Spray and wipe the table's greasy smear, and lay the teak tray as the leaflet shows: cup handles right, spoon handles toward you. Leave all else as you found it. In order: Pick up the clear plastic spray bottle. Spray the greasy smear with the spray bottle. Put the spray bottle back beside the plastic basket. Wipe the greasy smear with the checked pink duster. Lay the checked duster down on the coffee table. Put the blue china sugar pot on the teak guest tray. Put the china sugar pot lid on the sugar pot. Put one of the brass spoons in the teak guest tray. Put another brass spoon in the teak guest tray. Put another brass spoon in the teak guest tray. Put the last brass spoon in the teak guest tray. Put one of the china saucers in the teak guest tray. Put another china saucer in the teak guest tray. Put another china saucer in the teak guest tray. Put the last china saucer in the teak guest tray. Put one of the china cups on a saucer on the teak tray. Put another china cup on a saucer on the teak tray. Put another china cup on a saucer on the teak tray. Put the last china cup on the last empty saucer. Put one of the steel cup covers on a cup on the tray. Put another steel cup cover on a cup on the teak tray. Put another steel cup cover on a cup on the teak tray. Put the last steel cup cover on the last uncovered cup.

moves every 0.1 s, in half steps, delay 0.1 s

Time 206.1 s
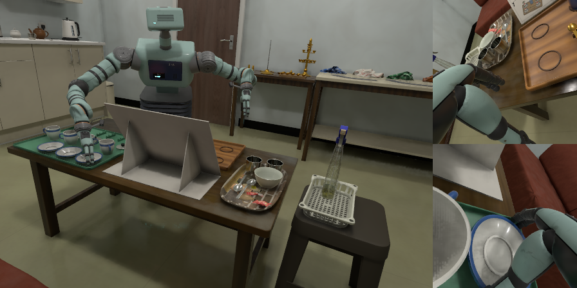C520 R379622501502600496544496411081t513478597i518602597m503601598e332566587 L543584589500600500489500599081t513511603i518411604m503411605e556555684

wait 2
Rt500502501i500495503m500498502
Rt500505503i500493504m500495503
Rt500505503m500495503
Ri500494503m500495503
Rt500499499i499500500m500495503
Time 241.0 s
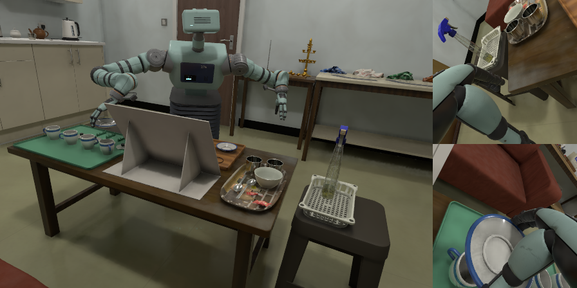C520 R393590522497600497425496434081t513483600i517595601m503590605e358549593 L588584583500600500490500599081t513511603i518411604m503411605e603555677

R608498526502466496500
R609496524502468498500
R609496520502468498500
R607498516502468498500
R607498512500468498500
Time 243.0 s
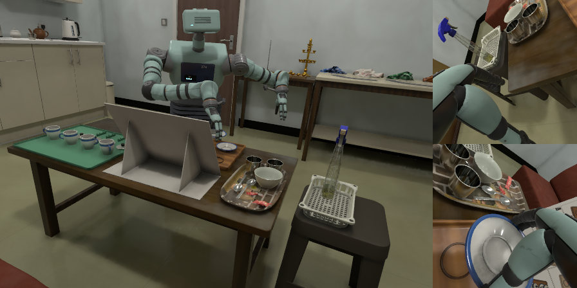C520 R508595520499600500533500406081t513483600i517595601m503590605e428559566 L588584583500600500490500599081t513511603i518411604m503411605e603555677

R512552499500494498500
R502536500
R498516500
hold
hold
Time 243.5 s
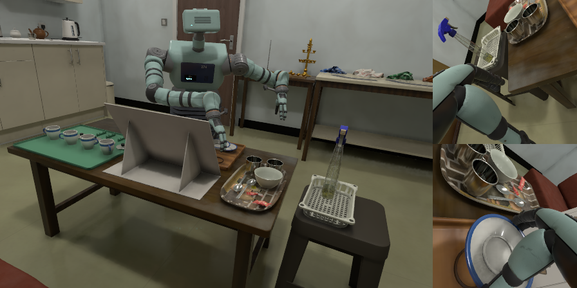C520 R511606519500600500537500407081t513483600i517595601m503590605e432562568 L588584583500600500490500599081t513511603i518411604m503411605e603555677

hold
Rt499502500i500497501m500495501
hold
R496496502
hold
hold
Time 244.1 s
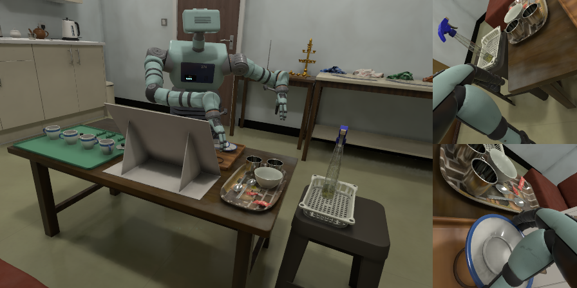C520 R510606519500600500537500407081t513483599i517594601m503589605e432562568 L588584583500600500490500599081t513511603i518411604m503411605e603555677

R498496502
hold
R498498502
R496512502498500498500
R496528502496500496500
R496542502496500496500
R496548504
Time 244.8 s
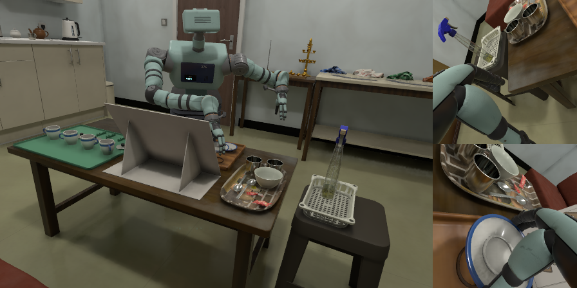C520 R510610519502600499537498407081t513483599i517594601m503589605e431564569 L588584583500600500490500599081t513511603i518411604m503411605e603555677

R496544502498500498500
R498534502
R498522502
R498512502
R498506502
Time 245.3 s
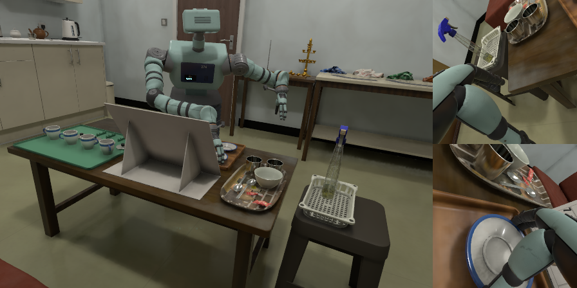C520 R510621519503600498537497407081t513483599i517594601m503589605e431569572 L588584583500600500490500599081t513511603i518411604m503411605e603555677

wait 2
Rt499502501i500498501m501497501
Rt500501500i500499500m500499500
Rt500499500i500501500m500501500
Rt500499499i500502499m500502500
Rt498498499i500502499m500502500
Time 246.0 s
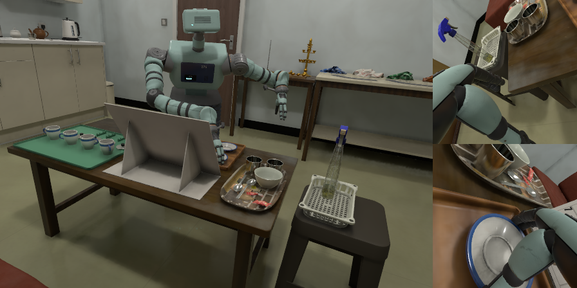C520 R510622519503600497537496407081t513482599i517595600m503590604e432569572 L588584583500600500490500599081t513511603i518411604m503411605e603555677

Rt500497498i500502498m500503499
Rt500495497i500505497m500506497
Rt500495497m500510493
R500492502t500498499i500502499m500510494
R500474502m500505497e501486492
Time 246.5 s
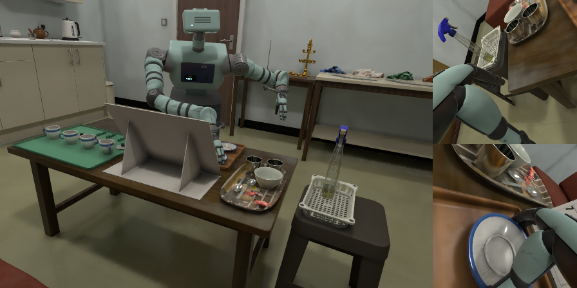C520 R510622519503600498537497407081t513476595i518600597m503598600e432569572 L588584583500600500490500599081t513511603i518411604m503411605e603555677

R498454502t500502501m500501500e495480486
R498428502t500502502
R498408502
R498396502m500499500
R496394502
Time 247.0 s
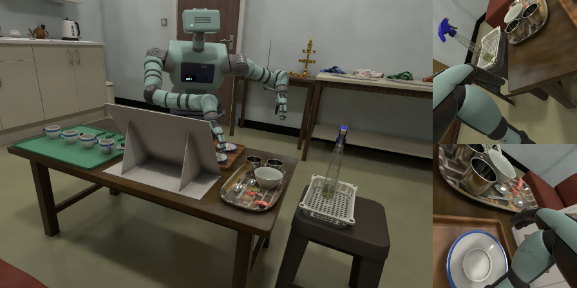C520 R510605519503600497537496407081t513478597i518600597m503601599e429564569 L588584583500600500490500599081t513511603i518411604m503411605e603555677

R486396503e491458479
R472408506502498500500e477460480
R449430510502496500500e455476485
R427452511500496502500
R407474513500494502500
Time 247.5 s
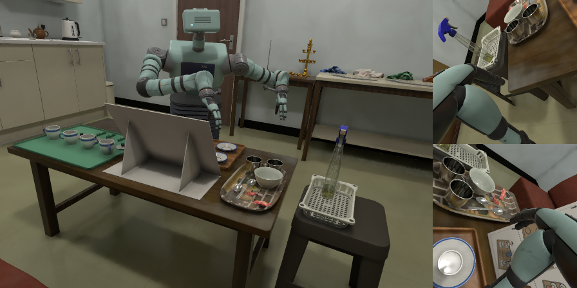C520 R501582521503600498538496408081t513478598i518600597m503600598e422555564 L588584583500600500490500599081t513511603i518411604m503411605e603555677

R395488517502494500500
R391496516502494500500
R391498516502492502500
R391500516502492502500
R391500516502494502500
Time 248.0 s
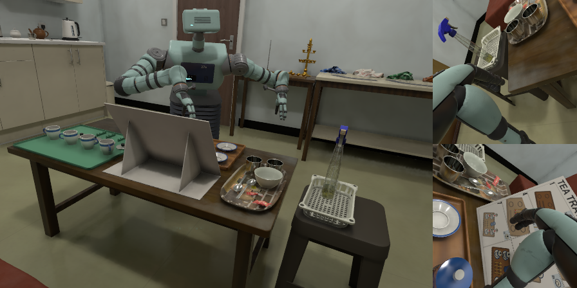C520 R473580525503600497544496410081t513478598i518600597m503600598e395556568 L588584583500600500490500599081t513511603i518411604m503411605e603555677

R391498516502494502500
R391498516504492502500
R391500516502492502500
R390500518502494500500
R390498518502494500500
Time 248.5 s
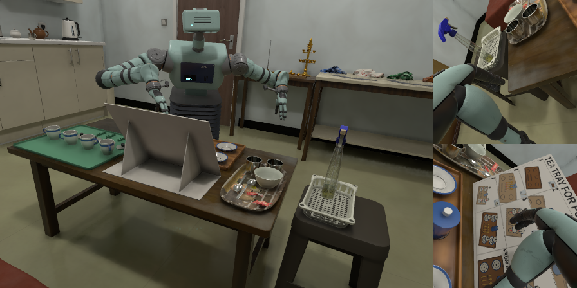C520 R444580529502600498550497414081t513478598i518600597m503600598e369551582 L588584583500600500490500599081t513511603i518411604m503411605e603555677

R389498516502494502500
R389500516502494502500
R391500516502494500500
R393498516502494500500e457436575
R393498516500492502500e469432568
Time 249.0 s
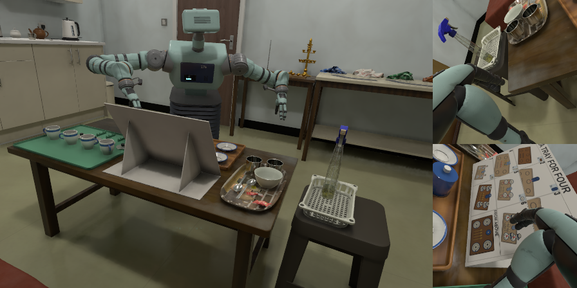C520 R414580534502600499556498417081t513478598i518600597m503600598e349536604 L588584583500600500490500599081t513511603i518411604m503411605e603555677

R393498516500492502500e480434561 Le502500496
R393498516502494502500e484474555 Le502498494
R392498518502494502500
R390498520502494502500
R390498520502494502500
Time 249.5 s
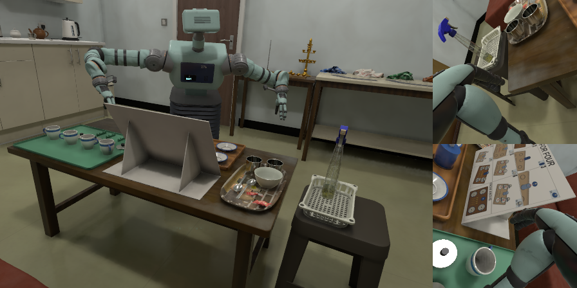C520 R385580538501600499561498421081t513478598i518600597m503600598e343528622 L588584583500600500490500599081t513511603i518411604m503411605e603555677

R390500518502494502500
R392500518502494502500
R394502519502492502500
R394508519502492502500
R398516519502494502500
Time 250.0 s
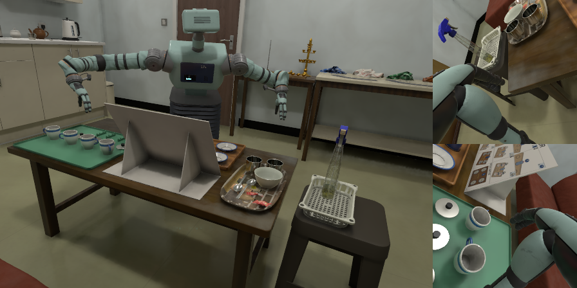C520 R355580543501600499567499425081t513478598i518600597m503600598e342537631 L588584583500600500490500599081t513511603i518411604m503411605e603555677

R415536516502496502500
R435556513502496502500
R461572509
R482576505
R494560504
